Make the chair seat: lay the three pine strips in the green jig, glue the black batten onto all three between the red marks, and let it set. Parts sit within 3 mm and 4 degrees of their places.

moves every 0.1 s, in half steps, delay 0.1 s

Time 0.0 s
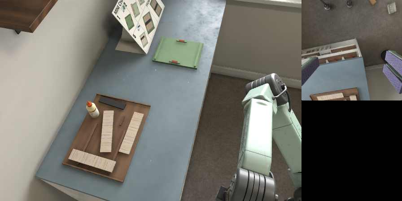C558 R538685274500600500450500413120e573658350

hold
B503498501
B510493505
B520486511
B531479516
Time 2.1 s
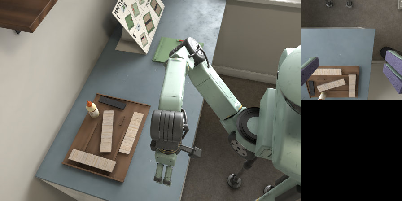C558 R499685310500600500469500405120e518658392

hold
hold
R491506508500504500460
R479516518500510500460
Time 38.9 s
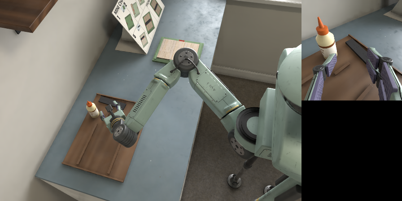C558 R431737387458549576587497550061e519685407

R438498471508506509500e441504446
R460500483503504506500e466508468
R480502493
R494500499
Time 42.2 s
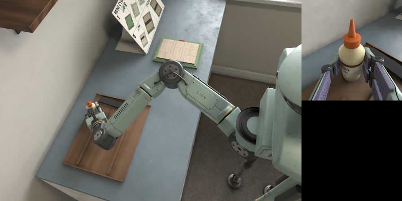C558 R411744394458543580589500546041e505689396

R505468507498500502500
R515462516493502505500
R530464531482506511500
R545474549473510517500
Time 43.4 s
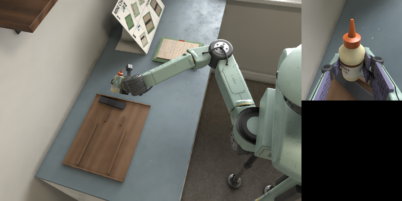C558 R443735427451568554583555506041e555694423

R576500582454516529500e625564506
R574498580456516528500e613562496
R576498582454516529500
R574498582454516529500
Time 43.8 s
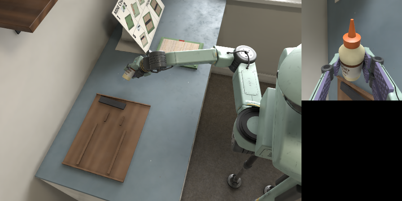C558 R458735444441572537569569477041e581706425

R574498582456516528500
R576498584456516528500
R576498584454516529500
R574498580454516529500
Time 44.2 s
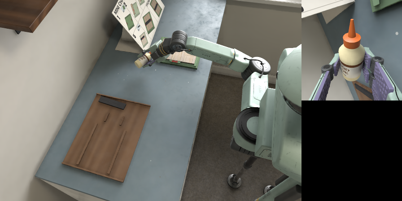C558 R476734463428567520547568444041e600723418

R574498582454518529500
R574496582456518528500
R574496582454516529500
R576498582454516529500
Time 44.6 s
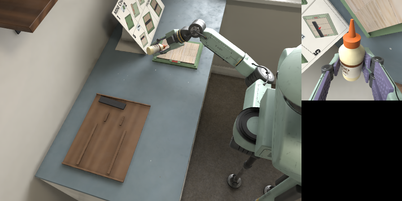C558 R490734477418557510528555422041e603730415

R571500578458516526500
R567500575460516526500
R552506560467512520500
R536512540478508514500
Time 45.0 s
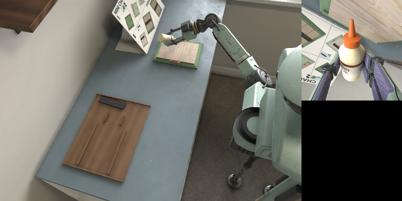C558 R505734493409542504510532406041e602734414

R520514521489506506500
R507512507
R500506502498502500500
R500502500
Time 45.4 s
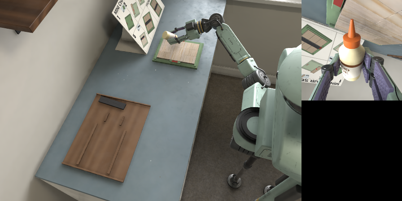C558 R509736497408538504506526404041e601735414

hold
hold
R500504500
R500508500
R500512498
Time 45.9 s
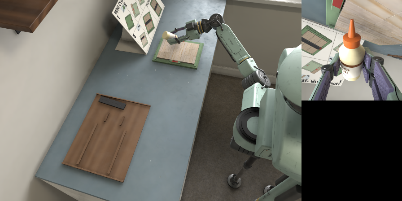C558 R509737497407538504506525403041e601736414

R499512496
R498508488
R496504480
R493502473
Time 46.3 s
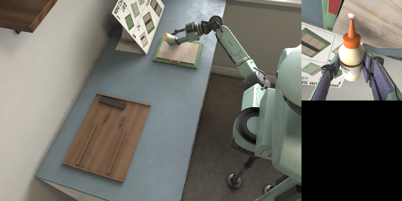C558 R508739496407538504506525403041e601738413

R490500465
R487500462
R487500460
R489500459
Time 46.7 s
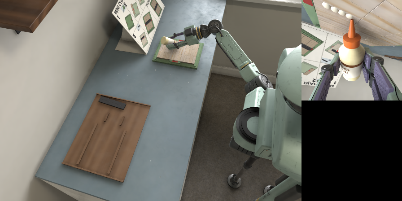C558 R506739489408538505505525403041e606742410

R489500459
R489500459
R487500460
R487500460500498502500
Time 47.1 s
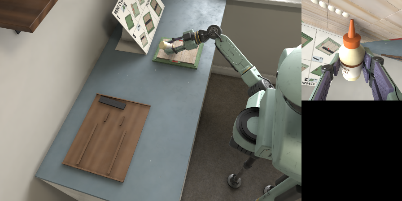C558 R504739481408538505505525403041e608744407

R487500460
R489500461
R489500461
R490500469
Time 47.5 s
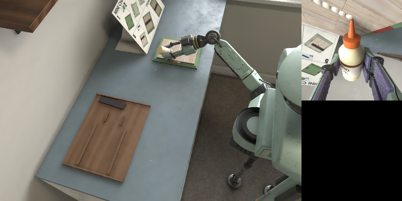C558 R501739473407537504506526404041e611748404

R494500477
R497496484
R498492490
R499488496
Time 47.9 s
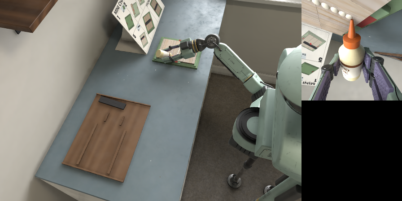C558 R499739468407537504506526403041e612749402

R500486500
hold
R500496500
hold
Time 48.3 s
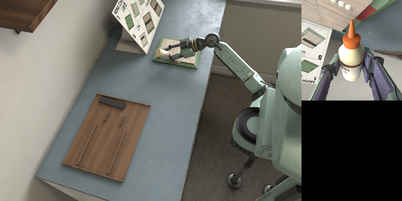C558 R499737467407537504506526404041e612748403

hold
R496492499502500498500
R487486496504498497500
R468480490511496494500
R448478483518494489500
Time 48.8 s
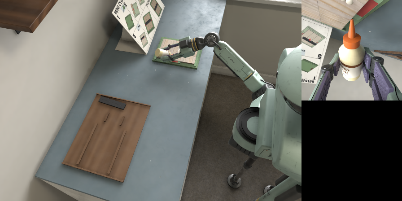C558 R497735467408539504507527404041e611745405

R424478473529490482500
R406482466536488477500
R399490460540486474500e446438549
R398490452544484474500
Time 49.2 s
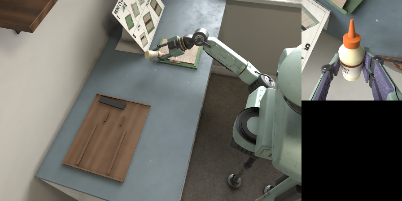C558 R484732462413548506517542411041e606737412

R405494448546484473500
R410496443550484471500
R418498440549484469500
R421500437551482468500
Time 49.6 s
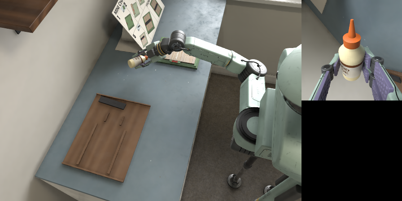C558 R461730450425564516541565436041e589717423

R431502435551482470500
R437504434550482471500
R440504430549482469500
R444506429551482468500
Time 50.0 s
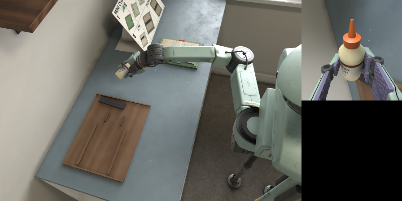C558 R446731437437571532563570467041e571702425

R446508429551482468500
R450508428551482468500
R452508427549484469500
R452506427549484469500e387442458
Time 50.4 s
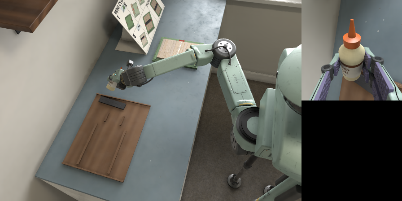C558 R436733424447570548579562497041e555692423

R448506428551482468500e382446446
R449506430549482469500
R447506430549482469500
R443504431549482469500
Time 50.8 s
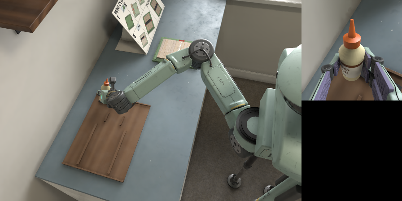C558 R426734410455561566589538526041e531682413

R446508439544484472500
R454516447536486477500
R465526462525490483500
R478532478514494489500
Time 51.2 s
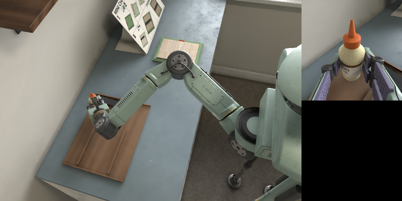C558 R413737396458545579589505544041e508681396

R490532492
R497528496502498500500
R500518498
R500510500
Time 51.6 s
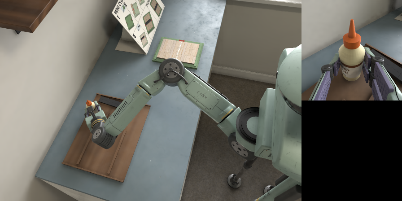C558 R411743394458543580589500546041e505684395

hold
hold
hold
hold
R500500500500500498515
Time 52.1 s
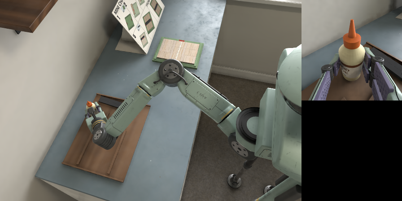C558 R411744394458543580589501546041e505685395

hold
R500500500500500500500
hold
hold
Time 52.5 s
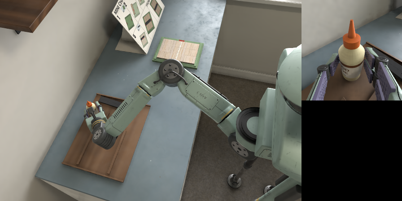C558 R411744394458544580589500546055e505685395

hold
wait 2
R506496491
R513490479
R522480463
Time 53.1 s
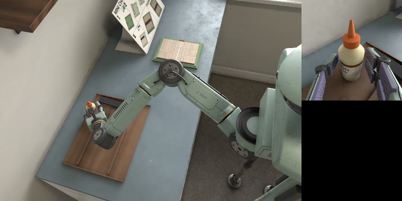C558 R412744393458544580589500546056e505684395

R534474453497498496483
R553474458492494489500
R568478471489490482500e543458527
R578486492481484473500
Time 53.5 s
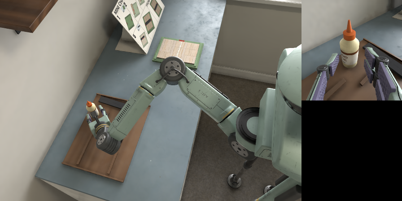C558 R421739384458548577587498549045e510678397

R575494511473480464500e585486566
R558500530468476459500e591514573
R534506541468474457500e574524558
R507508550465472455500e552520539
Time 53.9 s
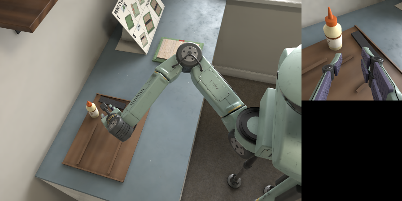C558 R434737387462571559576488563039e527678409

R489506553468474457500e524522522
R476508555468474459500e499526508
R470510556468474461500
R471508554468474461500
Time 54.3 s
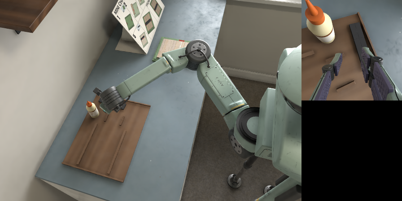C558 R432739396476590537561484578039e529681412

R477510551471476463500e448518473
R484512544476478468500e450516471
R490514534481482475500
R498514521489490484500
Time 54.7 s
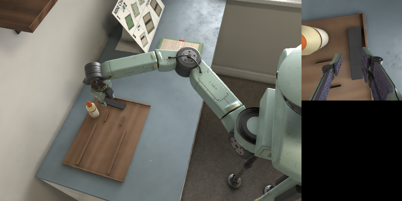C558 R427741408499599512541490591039e517687406

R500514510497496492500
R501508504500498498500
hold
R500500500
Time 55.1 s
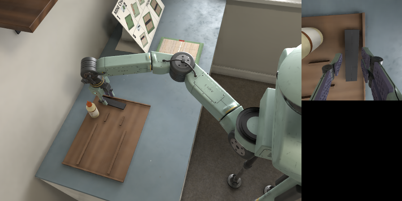C558 R427744410504600508537491592039e515689405

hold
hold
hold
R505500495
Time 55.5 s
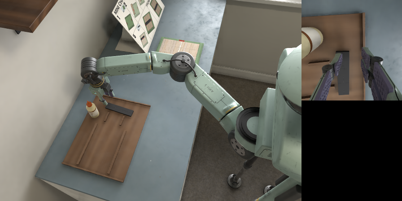C558 R427744410504600508537491592039e515689405

R512500490498500502500
R523498482494502503500
R530498474492502503500
R535498469491500504500
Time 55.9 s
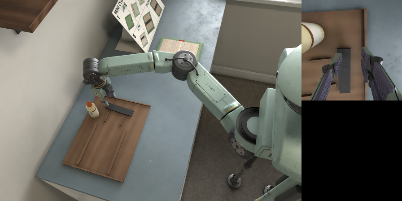C558 R430744408502600507538493592039e518688407

R533500470490500502500
R526500477492502501500
R516500485
R509500492498500500500
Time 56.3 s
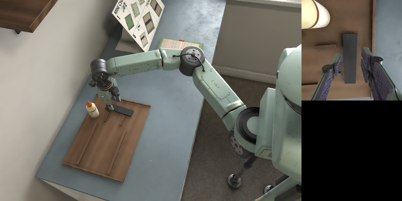C558 R436743402500600501538499592039e525688412

hold
hold
hold
R500508500
R502518500
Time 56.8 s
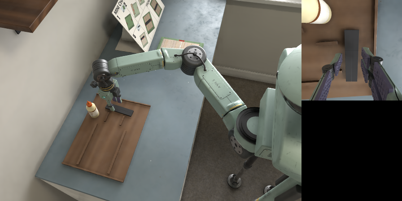C558 R437743401500600500538500592039e527689412

R502528500
R500530500
R500524500
R500514500
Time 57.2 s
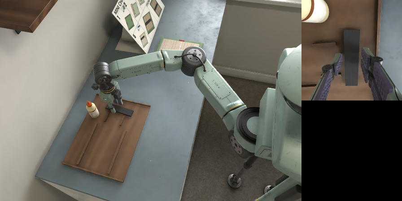C558 R437748401500600500538500592039e527691413

R500506500
hold
R500502500500500500489
hold
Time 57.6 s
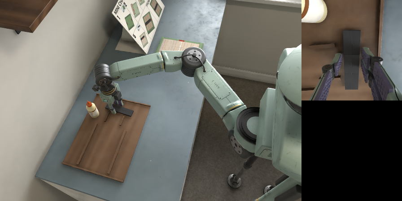C558 R437750401500600500538500592039e527692413

hold
hold
hold
hold
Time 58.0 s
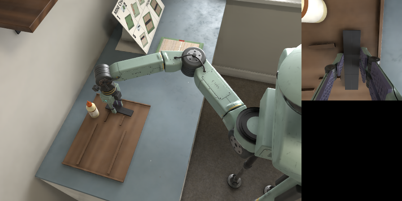C558 R437750401500600500538500592031e527692413

R500498500500500500495
hold
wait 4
R500494500
R500484500
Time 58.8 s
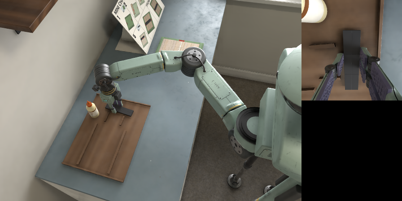C558 R437750401500600500538500592031e527692413

R503468504500502500500
R508458509500504500500
R523460526500512500500
R539468544498520500500
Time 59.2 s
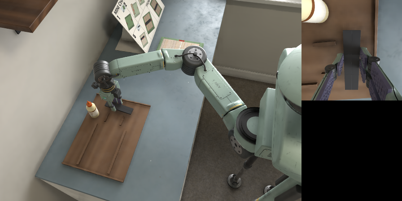C558 R438745401500600500539500592031e527689413

R556482563498528500500
R569492577500536498500
R575498586500540498500
R575500586500540498500
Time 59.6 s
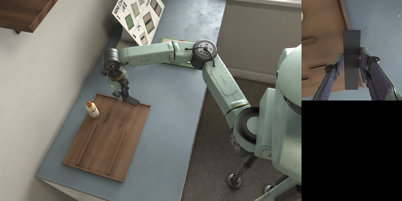C558 R449740413500600500556500583031e539686418

R577500588500540500500
R577500586500540500500
R576500584500540500500
R574500584500540498500
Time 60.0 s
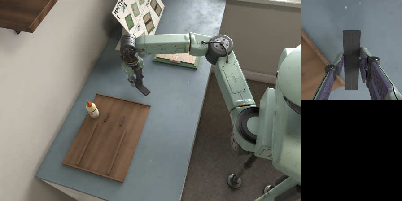C558 R467740433499600500580501560031e558685422

R575500586502540498500
R575498586502540498500
R575498586500540500500
R577500588500542500500
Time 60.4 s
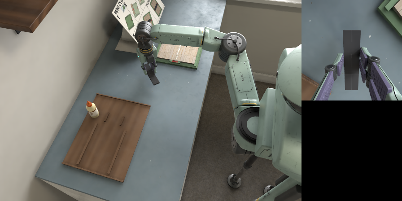C558 R481740448500600500592500538031e567685423

R577500586502540500500
R577500586502540500500
R577498588500540500500
R577500588500540498500
